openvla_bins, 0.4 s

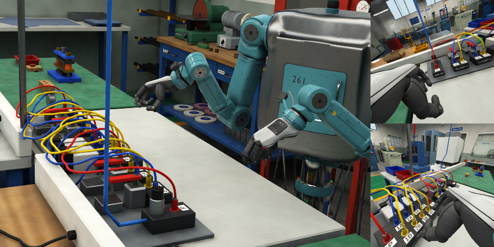R -134 -42 1761, -47 87 -18, -71 -24 67, 16, tips 17 25 107, 17 69 108, 6 43 75. L 175 101 1424, -31 80 51, 74 -14 66, 16, tips 17 -25 106, 17 -69 107, 7 -43 74. Base. Camera 633, 6 -96 -28

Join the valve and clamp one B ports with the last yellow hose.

126 129 150 135 78 110 43 128 128 128 128 128 128 128 128 128 128 128 128 128 128 128 42 128 128 128 128 128 128 128 128 128 128 128 128
